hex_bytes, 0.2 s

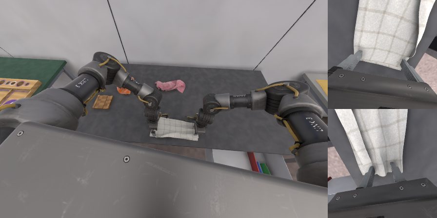R 211 708 243, 0 100 -1, 7 1 100, 45. L -58 707 271, 0 100 -1, -7 -1 -100, 109. Base. Head 12 60. Camera 1523, 0 87 50, 100 0 0

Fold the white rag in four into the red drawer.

8077F780180080080096D80080080080080080000D800800800800800
